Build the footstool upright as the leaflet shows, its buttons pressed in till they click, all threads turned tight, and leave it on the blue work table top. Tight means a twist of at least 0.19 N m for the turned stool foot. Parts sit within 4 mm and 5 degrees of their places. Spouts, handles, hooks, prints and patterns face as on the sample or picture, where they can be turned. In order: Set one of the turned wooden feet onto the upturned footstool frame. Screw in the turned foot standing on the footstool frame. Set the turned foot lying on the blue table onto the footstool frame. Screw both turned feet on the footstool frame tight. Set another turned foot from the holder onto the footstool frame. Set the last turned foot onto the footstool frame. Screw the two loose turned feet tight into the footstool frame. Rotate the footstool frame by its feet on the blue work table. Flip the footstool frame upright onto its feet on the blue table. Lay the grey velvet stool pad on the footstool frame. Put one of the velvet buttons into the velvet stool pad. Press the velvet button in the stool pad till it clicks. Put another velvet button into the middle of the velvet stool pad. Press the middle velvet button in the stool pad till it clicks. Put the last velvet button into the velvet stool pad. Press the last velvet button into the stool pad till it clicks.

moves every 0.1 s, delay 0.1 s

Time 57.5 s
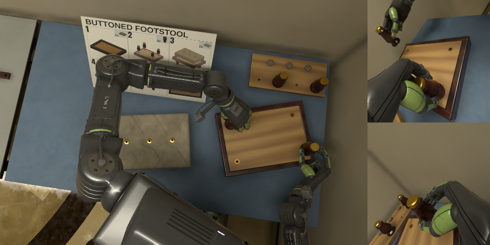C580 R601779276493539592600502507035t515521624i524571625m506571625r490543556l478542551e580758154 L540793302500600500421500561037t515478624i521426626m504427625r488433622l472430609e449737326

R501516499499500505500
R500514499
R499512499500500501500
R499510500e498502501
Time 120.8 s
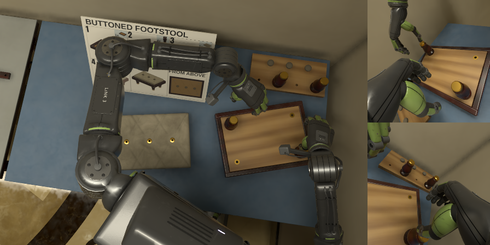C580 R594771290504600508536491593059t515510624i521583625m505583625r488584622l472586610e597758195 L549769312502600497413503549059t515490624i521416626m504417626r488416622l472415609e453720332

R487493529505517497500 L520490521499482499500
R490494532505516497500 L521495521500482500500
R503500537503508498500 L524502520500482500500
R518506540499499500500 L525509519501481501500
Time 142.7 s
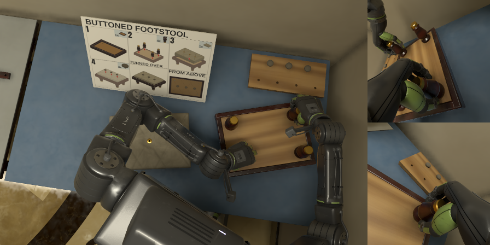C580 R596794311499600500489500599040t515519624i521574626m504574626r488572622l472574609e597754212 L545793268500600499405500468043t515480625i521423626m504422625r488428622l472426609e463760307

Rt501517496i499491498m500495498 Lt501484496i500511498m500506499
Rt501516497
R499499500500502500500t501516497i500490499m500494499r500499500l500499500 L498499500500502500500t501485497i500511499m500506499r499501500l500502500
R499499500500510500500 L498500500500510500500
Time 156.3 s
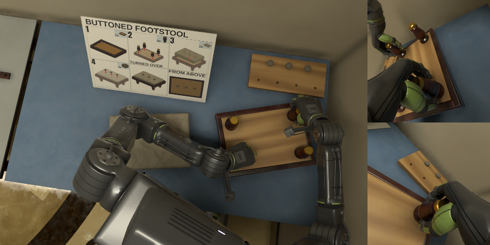C580 R596794310500600499497500600038t515520624i521573625m504574625r487571621l473572609e598754211 L545794267500600500403500475040t515478624i521424625m504424625r488430622l472428610e458768298

R499497502501553499500i500490498r500497500 L497499500499554500500t501485497i500511498m500506499
R499497502501556499500m500493498l500498500 L498500500499555500500r500501500
R500496501501556499500t502515497 L498500499499554500500
R500495501501555498500t503513498i499493499m501494499 L498499499499554500500
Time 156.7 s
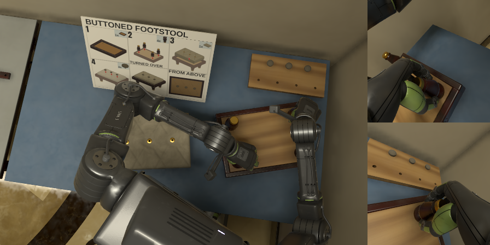C580 R596795310499600500564501577037t514521624i522573625m504574625r487568621l473571609e587762216 L545794268499600501412499547038t515478624i521426625m503425625r488431622l472429610e458754314

R500495501501555498500m500495499e467499544 L499499499499555500500
R500495500501549498500t502508498i499495499m500497499e473493541 L499499498498549500500t501490498i500507499m501503499
R500495500500530499500t500502500i500499500m500499500 L499499498499530500500t500497500i500501500m500501500
R500495500500512499500t500499500i501501500m500501500r500502500l500502500 Lt500501500i500498500m500498500r500498500l500498500
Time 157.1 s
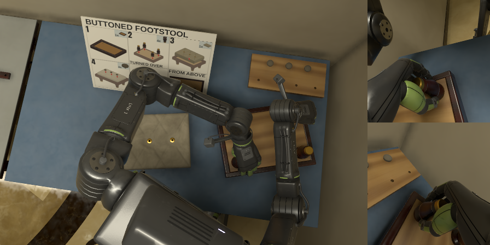C580 R596795310499600501599501511038t515521624i521574626m504574626r487568621l473570609e574763231 L545794268500600501468499595038t515479624i521426625m503425625r488432622l472429610e471743319

R499495499t500497500i501503500m500503500r500504500l500504500 Lt500503500i500496500m500496500r500496500l500496500
R499497499500493499500t500494499i500506499m500506499r500510500l500510500 L499499498500492500500t500506500i500493500m500493500r500491500l500491500
R499499499499473500500t501493500i499507500m500507499r500511500l500509500 L500500499500473500500t500506500i500495500m500496500r500488500l500490500e478509501
R499501499499455501500t501495500i499504500m500503499l500507500 L500500500500456500500r500491500e466517498
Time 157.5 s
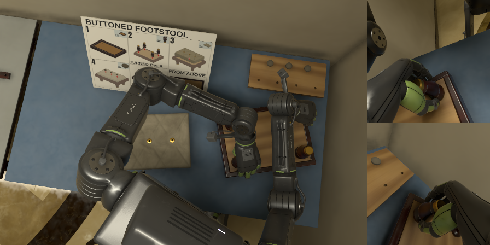C580 R596794311500600501600500504045t514518624i522577625m504578626r487572621l473575609e573763233 L545794267500600500474499596047t515483624i521422625m504422625r488428622l472425610e473743319

R498501498499448501500t501498500l500504500 L499499499500448499500t500502500e463527489
R498500498500446501500i500499500 L499499499501446499500
R498500498500446501500 L500499499501446500500t500499500e479532476
R500500498500445501500t500506500i500495500m500495500r500495500l500495500 L501498500501446500500t500494500i500505500m501505500r500505500l500504499
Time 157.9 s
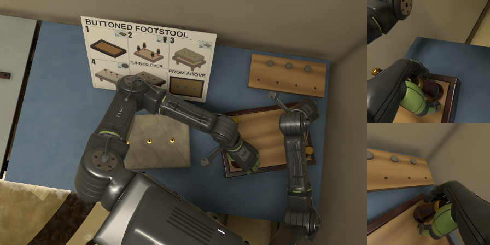C580 R595794311500600499573501568053t515513624i521581625m504581625r487580621l473582609e585763218 L545794267499600500417499556053t515487624i521419625m503420625r488419622l472418610e459753315

R500500498500447501500t500505500i500495500l500495500 L501498499501447499500l500508499
R500499499500450501500t500505500i500495500r500495500l500495500 L500499500501449499500t500495500i500505500m500505500r500505500l500503500
R500498500501465501500t500504500i500495500m500496500r500495500l500495500 L499499500501464500500t500496500i500505500m500499500r500506500l500504500
R500498500501484501500i500495500m500496500 L498499500501483500500t500496500i499500500m500499500
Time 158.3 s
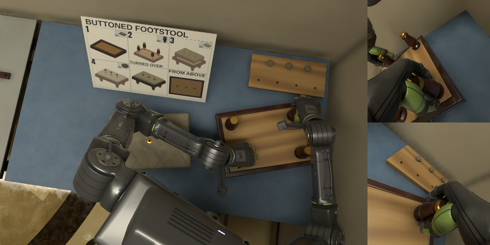C580 R595794310500600499504501600044t515518624i521576626m504576625r487576621l473578609e597755211 L545794267500600499402500483044t515482624i521423625m504423626r488424622l472424609e456767300

R499499500500495501500t500499500i500499500m500499500r500496500l500496500 Lt500501500i499501500m500501500r500504500l501504500
Rt500505499i500497499 Lt500496499i499503499m500503499
Rt500512498i500494499m501499500r500498500l500498500 Lt501490498i500508499m500505499
Rt501518496i500492498m501497499 Lt501484497i500511499m500506499
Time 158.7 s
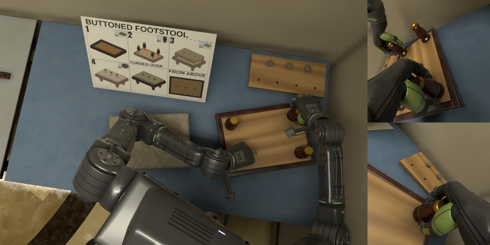C580 R596794311500600500489500599041t515518624i521574625m504574625r487571621l473573609e599753211 L545794267500600500405500468043t515480624i521423626m504422626r488429622l473427609e458770295

Rt501517497
R498499500500501500500t500517497i499490498m500495499r500498500l500498500 L498500500500501500500t501486497i499511498m500507499r500502500l500502500
R498499500500504500500 L498500500500503500500t501486497i499512498
R498499501500519499500 L499501500500518501500
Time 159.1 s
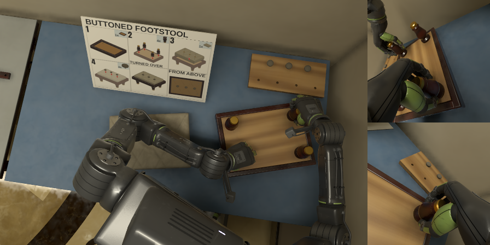C580 R596794310499600500490500599038t516521624i521573625m504574625r487570621l473572609e599753211 L545794267500600500405500469038t515477624i521424626m504424625r488429622l473427609e458769296

R499499501500537499500t502516497 L498501500500538501500
R499498501501549499500 L498501500499550500500
R499498501501554499500 L498501500499554500500
R500498501501555499500 L498500499499555500500
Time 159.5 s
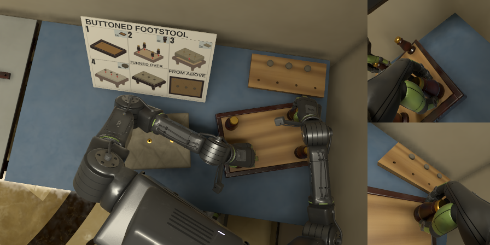C580 R596794310499600499535501594038t514521624i521573625m504574625r487568621l472570609e594758212 L545794268500600501401499514038t515478624i521425626m504425625r488431622l473429609e456761307

R500497501501554499500 L499500499499554500500
R500496500501554498500 L499500499499554501500
R500496500500556498500e467497545 L499500499499556501500
R500496500500545499500t501508499i500495499m500497499e476492538 L499500498498545500500t501492498i500505499m500503499
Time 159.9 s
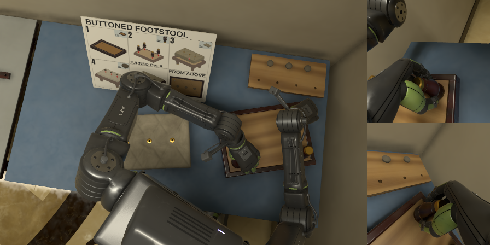C580 R596795310499600501591501540038t514521624i521573625m504574625r487568621l472570609e579764224 L545794268499600501440499580038t515478624i521425626m503425625r488431622l473429609e465747318

R500496499500524499500t500499500i500499500m500499500e487493521 L499500497498524500500t500499500i500499500m500499500
R499496499t500498500i500502500m500502500r500502500l500502500 Lt500502500i500497500m500497500r500498500l500498500
R499496499500500499500t500496500i500504500m500504500r500505500l500505500 Lt500503500i500495500m500495500r500495500l500495500
R498498499500486500500t501494500i500506500m500506500r500512500l500510500 L499500498500487500500t500506500i500494500m500494500r500488500l500490500
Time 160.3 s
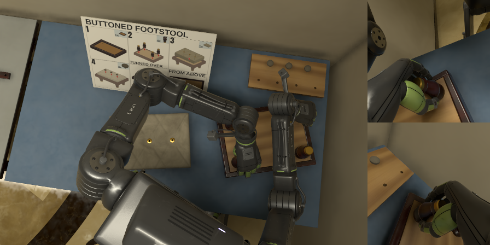C580 R596795311499600501600501500041t514519624i521575626m504575626r487568621l472570609e572762234 L545794268500600500478500597041t515481624i521424626m503424625r488431622l473429609e473744318

R499500499499465500500i500506500m500505500l500509500 L500500499501465500500t500506500i500496500m500497500e473511502
R499501498499450500500i500503500m500502500l500507500 L499500499501450500500t500505500i500499500l500493500e463520497
R498501498499446501500l500504500 L499499498500446499500t500502500e464529486
R498500498499446501500 L500498499500446499500m501500500e471533477
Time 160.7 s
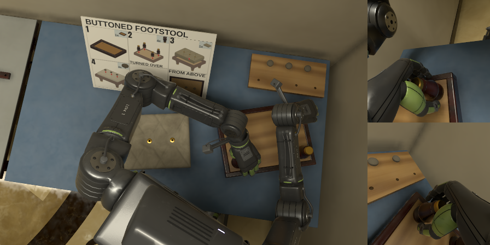C580 R596794311500600500591500542053t515513624i521581625m504581626r487580621l472581609e580764225 L545794268499600501439499579053t515487624i521419626m503419625r488419622l473419609e464748318

R499500499500445501500 L500499500501446500500t500499500
R500500499500445501500t500506500i500495500m500495500r500495500l500496500 L500499500501446500500t500494500i500505500m500505500r500505500l500509500
R500500498500447502500 L501499499501447499500m500505500
R500499499500454502500i500495500m500495500r500495500l500496500 L500498500501453499500i500505500m500505500r500505500l500503500
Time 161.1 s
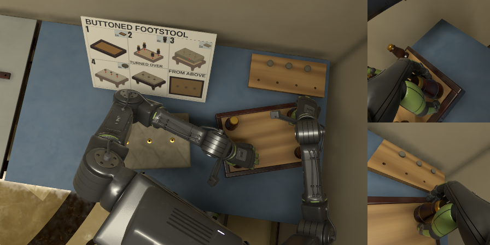C580 R595794310500600499533501594051t515514624i521580625m504580626r487580621l472582609e593758212 L545794267499600500401499513051t515486624i521421626m504420625r488420622l473419610e455762306

R500498500501473501500t500504500i500495500m500495500r500495500l500496500 L499498500501472500500t500496500i500500499m500499500r500506500l500502500
R499498500501490501500t500504500i500495500m500495500l500496500 L498499500501489500500t500496500i500499500m500499500
R499499500500499500500t500501500i500499500m500499500r500495500l500493500 L498500500501499501500
R499499500500508500500t501508499i499497499m500499499l500495500 L498500500500508501500t500499500i500502500m500502500l500502500
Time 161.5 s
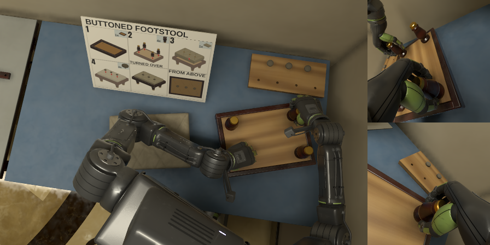C580 R596794310499600500490500600040t515519624i521574626m504574626r487573621l472576609e599753211 L545794267500600500405500468043t515480624i521423625m504422626r488427622l472425610e457770295

R499499500500526500500t501514497i499494498m500497498 L499500500500527500500t501493499i500507499m500504499
R499498500500543499500t501517496i499493498 L499500500500543500500t501487497i500510499m500506499
R498497501501552499500t502516497i500490499m500494499r500499500l500499500 L498499500499552500500t501485497
R499496502501554498500i500490499r500498500l500498500 L498498500499554500500t500484497i499510499m500506499r500502500l500502500
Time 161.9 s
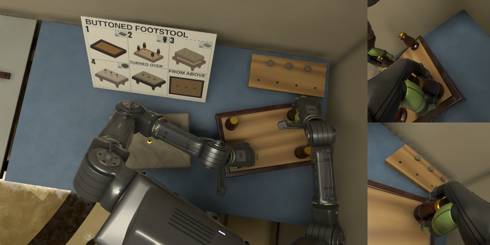C580 R596795310499600499524501597037t515522624i521573625m504574625r487570621l472572609e595757211 L545794267499600501400499503039t516478624i521424625m504424625r488428622l472427610e456764303

R500495502501555498500 L499498500499555500500m501507499
R500495501501555499500t502514497i499491498 L500498499499554500500i499511498r500502500
R500495500501554499500t502512498i499493499m501495499e467501541 L500498499498554499500i500510498
R500494500501553498500t501509499i500495499m500496499e470494544 L500498498498552499500t500487497i500508499m500505499
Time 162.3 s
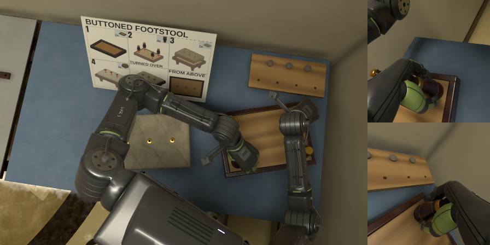C580 R596795310499600500586501550037t514521624i521572626m504573626r487568621l472570609e581764222 L545794268499600501432498573038t515478624i521425626m504424626r488430622l472428610e462750317

R499494500500537498500t500503500i500498500m500499500 L500497497498536499500t500495499i500502500m500502500
R499495500500516499500t500499500i500501500m500501500r500501500l500501500 L499497497499516500500t500501500i499498500m500499500r500499500l500499500
R499495499500503499500t500497500i500503500m500503500r500503500l500503500 Lt500502500i499496500m500496500r500496500l500496500
R499496499500496500500t501496500i500505500m500504500r500506500l500506500 L499498498500497500500t500504500i500494500m500494500r500494500l500494500
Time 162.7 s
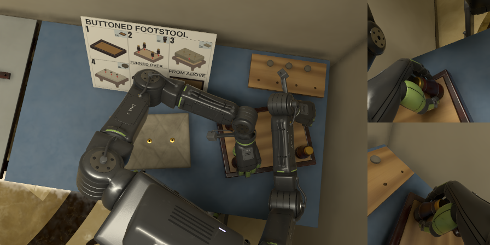C580 R596795311499600500600501500039t514520625i522574626m504574626r487568621l472570609e573762234 L545794268500600500478500597040t516479624i521425626m503424626r488430622l472428610e473745318

R499498499499477500500t501494499i500507499m500507499r500512500l500512500 L500499499500478500500t500507500r500489500l500491500
R499501499499457501500t501495500m500505499 L500501500501457500500t499507500i500498500m500498500r500492500l500492500e468513501
R499501499499448501500i500502500m500502500 L499500499501448500500t499504500e463522493
R498500498499447501500 L499499498500447499500e466532481
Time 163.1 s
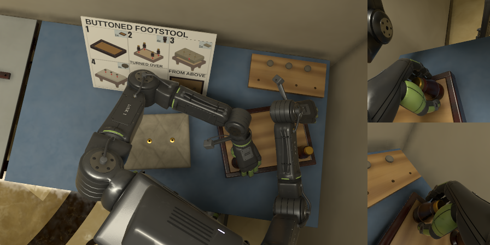C580 R596794311500600500595500531052t515514624i522581625m504581625r487578621l472581610e578764227 L545794268499600501449499586052t515486625i521419626m503419626r488420622l472419610e466747318

R498500498500445501500m500499500 L500499499500445499500t500499500
R498501498500444501500t500505500i499496500m500496500r500497500l500497500 L499499499501444500500t500495500i500503500m501504500r500504500l500502499
R499500498500445501500t500506500i499495500m500494500r500495500l500496500 L500499500501446500500t500494500i500505500m501506500r500505500l500509499
R500500498500448501500i500495500 L500499500501448499500i500505500r500505500l500504500
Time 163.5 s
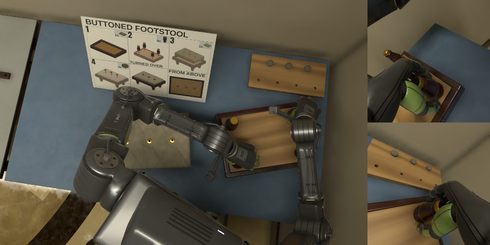C580 R595794310500600499544501590051t515513624i521580626m504580626r487580621l472582609e592760213 L545794267499600500403499524052t515486624i521420626m504419626r488420622l472418610e455761308

R501499499501461501500t500504500i500494500m500494500r500495500l500496500 L499499500501461500500t500496500i500500499m500501500r500506500l500506500
R500499500501481501500t500504500r500496500l500496500 L499499500501480500500t500496500i500499500m500500499
Rt500504500m500499500l500496500 L498499500t500496500
R498499500500501500500t500506499i500496499m500498499r500494500l500493500 L498499500501501500500t500497499i500504500m500503499
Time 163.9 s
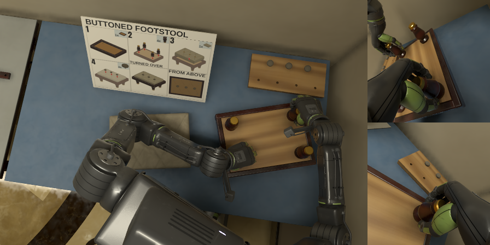C580 R596794310500600500491500600040t515518625i521574626m504573626r487574621l472577609e599753211 L546794267500600499405500469044t515481625i521422625m504422626r488427622l472425609e457770294

R498499500500514500500t501513497i500493498m501497498 L498499499500515500500t501491498i500508499m500505499r500501500l500501500
R499499500500534500500t501517496i500492498m501495498 L499500499500534501500t501486497i500511499m500507499
R499498500500547499500t502516497 L498500500500548501500t501486497
R499497501501554499500t502516497i499490499m500493499r500498500l501499500 L498500500499554500500t501485497i500510499m500507499r500502500l500502500
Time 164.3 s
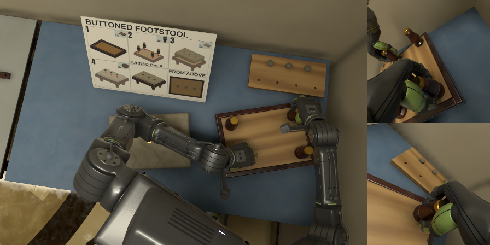C580 R596795310499600499513501599037t514521624i521573625m504573625r487568621l472570609e597755211 L545794267499600500400500491039t515478624i521424625m504424625r488429622l472427609e456767300

R499496501501556499500i499490498 L498500499499554500500
R499496501501557499500t503516497e467512534 L498499499499555500500
R500496501501556498500t503514497i500491498m500494498l500499500e467505541 L498499499499556500500e529474515
R500495500501556498500t503511498i500493499m500495499e466499545 L498499498498556501500
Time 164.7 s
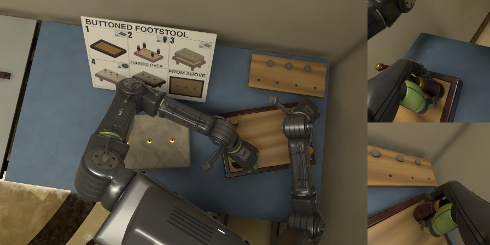C580 R596795310498600500580501560037t514521624i521572625m504573626r487566621l473569609e584763220 L545794268500600501424499565038t515477624i521424626m504425625r488431622l472429609e460752316

R499494500500546499500t501507499i500496499m500498499 L498499498498546500500t500491498i500505499m500504499
R499495500500526499500t499501500i499500500m501500500l500501500 L498499497499526500500t500499500i500501500m500501500
R499495500500509499500t499498500i499502500m500502500r500502500l500503500 L498499497t500502500i500498500m500498500r500498500l500498500
R499495499500501499500t500496500i500504500m500504500r500505500l500505500 Lt500503500i500495500m500495500r500495500l500495500
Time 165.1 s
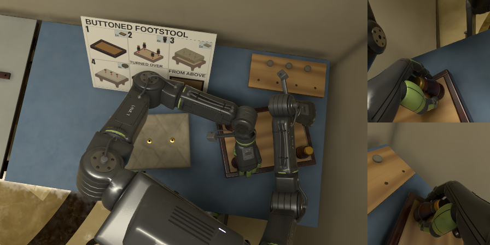C580 R596795310499600500600501502039t514520624i521573626m504574626r487566621l473569609e573762233 L545794268500600500477500597039t515479624i521424626m503425625r488431622l472429609e473746317

R499496499500489499500t501494500i500507500m500507500r500512500l501511500 L499500498500488500500t501506500i500493500m500493500r500489500l500489500
R499500499499467500500i500506500m500506499r500512500l500510500 L500500500500467500500t501506500i500496500m500496500r500490500l500490500
R499501499499451501500i500503500m500503499r500509500l500509500 L499499500501451500500t501505500i500499500m501499500
R498501498499446501500e535496460 L499499499501447499500t500502500
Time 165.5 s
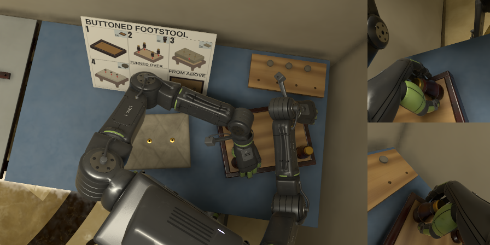C580 R596794311500600500598500522051t514514624i521580626m504580626r487576621l473579610e577763229 L545794267499600500457499590051t515485624i521418626m503419625r488421622l472419609e468748317

R498500498500446501500 L500499498500447499500i500501500e473525484
R499501498500446501500 L500499499500446499500
R499500499500445501500t500507500i500495500m500495500r500495500l500492500 L500499500501445500500t500494500i500505500m500505500r500505500l500505500
R500499499500447501500l500491500 L500498500501446500500t500495500
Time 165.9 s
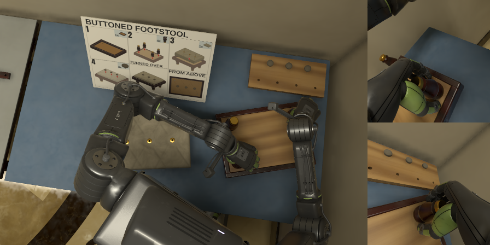C580 R595794310500600499553500585053t515513624i521580626m504581625r487580621l473583610e591760214 L545794267499600500406500534053t515487624i521419626m504419625r488419622l472417609e456757311

R501499499500453501500i500495500r500495500l500497499 L500498500501452500500t500495500i500505500m500505500r500505500l500505500
R501499499500471501500t500504500i500494500m500495500r500495500l500497499 L499499500501470500500t500496500i500501500m500500499r500505500l500505500
R499498500501488501500t500499500 L499499500501488500500t500496500r500505500
Rt500503499i500498499m500501500r500496500l500496500 L498500500t500496500m500499500
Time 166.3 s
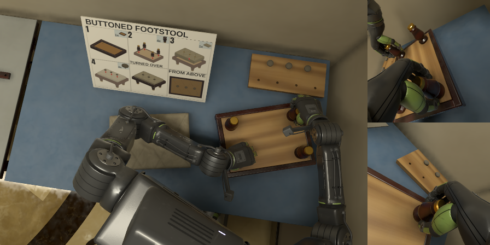C580 R596794310500600499492501600041t515519625i521575626m504575625r487574621l473576609e600752211 L545794267500600500404500470044t515482624i521423626m504423625r488425622l472423609e458769297

Rt501511498i500496499m500500499 Lt500498499i500504499m500502500r500503500l501502500
Rt501518496i500493498m500498499 Lt500492499i499508499m500504500
R499498500500500500500t501518496 Lt501487497i499511498m500505499
Ri499491499m500496500r500498500l500498500 Lt501486497i499511498m500505499l500501500
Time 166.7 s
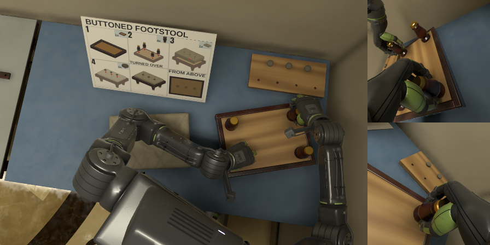C580 R596794310500600500490500599039t515520624i521573625m504575625r487571621l473573609e600752211 L545794267500600500405500468040t515478624i521423626m504423625r488429622l473426609e458769296

R499498501500501500500t501516497i499490498m500496499 L498500500500501500500t501485497i500512498m500506499r500501500l500502500
R499498501500507500500 L498500500500507500500
R498499501500523499500 L498500500499524500500
R498498501500540499500 L498500499499540500500
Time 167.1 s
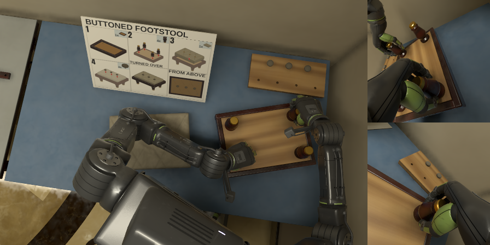C580 R596795310499600500493500600038t515521624i521573625m504574625r487569621l472571609e600752211 L545794267500600500404500472038t515477624i521424625m504425625r488430622l473428609e458769297

R499498501501550499500 L498500499499549500500
R500497501501554499500 L498501499499554500500
R500497501501555499500 L498500499499555500500
R500496501501555499500 L498500499499554500500
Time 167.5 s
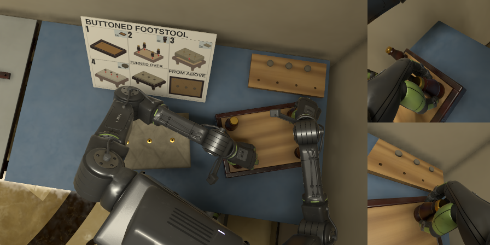C580 R596795310499600500556501583037t514521624i521573625m504574625r487569621l472571609e591760214 L545794268499600501407499538038t514477624i521424625m504425625r488430622l473429609e457756312

R500496500500555498500 L498500499499553500500
R501495500500555498500t503515497i500492498e468496545 L498500498499554500500t502487497i499510498
R500495500500540498500t501507499i500497500m500498500 L498500498499541500500t501494499i500505500m500502500
R500495500500519499500t500499500i500501500m500501500 L499499498499520500500t498500500i500499500m500499500
